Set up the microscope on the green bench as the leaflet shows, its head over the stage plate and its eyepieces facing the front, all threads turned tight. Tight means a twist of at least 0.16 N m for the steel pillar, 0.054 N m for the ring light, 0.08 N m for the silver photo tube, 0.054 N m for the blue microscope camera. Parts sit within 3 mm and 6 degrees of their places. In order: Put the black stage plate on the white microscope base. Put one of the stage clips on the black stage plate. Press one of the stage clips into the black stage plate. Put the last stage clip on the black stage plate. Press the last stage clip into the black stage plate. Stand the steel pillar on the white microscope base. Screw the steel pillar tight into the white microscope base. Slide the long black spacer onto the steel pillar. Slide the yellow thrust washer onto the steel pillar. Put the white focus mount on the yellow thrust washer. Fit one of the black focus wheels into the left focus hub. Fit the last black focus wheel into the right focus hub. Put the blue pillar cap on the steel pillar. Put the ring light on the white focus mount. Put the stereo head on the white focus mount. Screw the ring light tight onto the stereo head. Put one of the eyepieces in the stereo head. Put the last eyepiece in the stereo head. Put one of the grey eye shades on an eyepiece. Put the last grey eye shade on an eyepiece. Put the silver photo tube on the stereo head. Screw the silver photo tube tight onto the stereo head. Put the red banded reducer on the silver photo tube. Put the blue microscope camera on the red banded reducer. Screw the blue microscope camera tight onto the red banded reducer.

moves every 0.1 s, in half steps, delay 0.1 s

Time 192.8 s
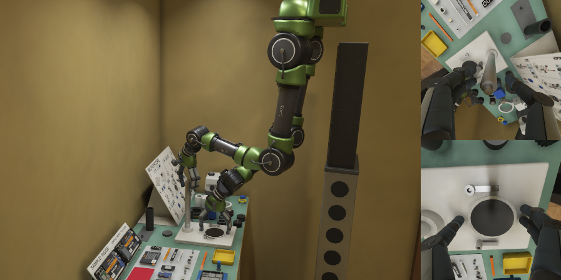C513 R512695642500600499599500487098t500443646i512558646m488558647e593598682 L482647646502600497434503575047t500532646i512468647m488469647e564599587

Lt500494500i500506500m500506500
Lt500494500i500506500m500506500
Lt500494500i500506500m500506500
Lt500494500i500506500m500506500
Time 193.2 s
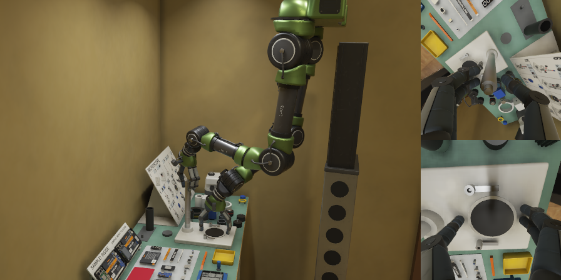C513 R512695642500600499599500487098t500443646i512558646m488558647e593598682 L482647646502600497434503575032t500525646i512475647m488476647e564599587

Lt500494500i500506500m500506500
Lt500494500i500506500m500506500
Lt500494500i500506500m500506500
Lt500494500i500506500m500506500
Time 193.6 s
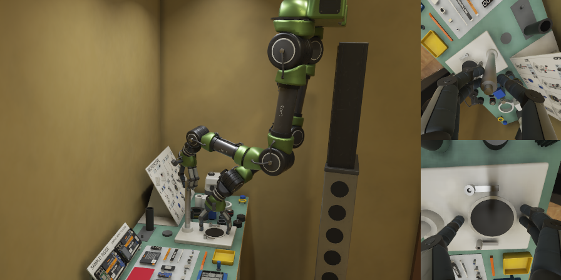C513 R512695642500600499599499487098t500443646i512558647m488558647e593598682 L482647646502600497434503575018t500518647i512482648m488483647e564599587

Lt500498499i500502499m500501499
Lt500487494i500510496m500510496
Lt500476488i500519492m500518492
Lt500469482i500525488m500524489
hold
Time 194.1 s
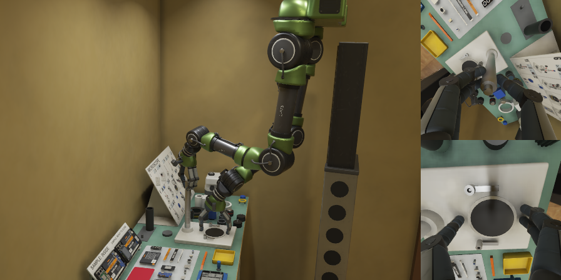C513 R512695642500600499599500487098t500443646i512558647m488558647e593598682 L482648646502600497434503575014t500515645i512484646m488484646e564599587

Lt500471484
L502496499500514500500
L502496501500536500500
L504498501500564500500
L504498501500586500500
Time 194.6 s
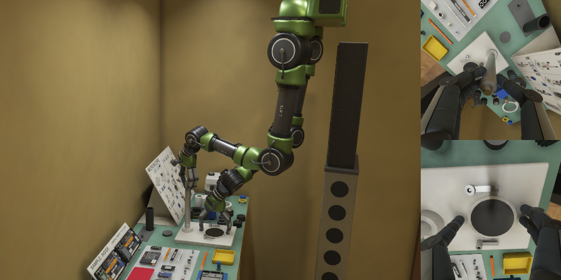C513 R512695642500600499599500487098t500443646i512558647m488558647e593598682 L482648646502600496447504585014t500515645i512484646m488484646e563599588

L504498501500602500500
L504498499500614500500
L504498499500618500500
L504498499501616498500
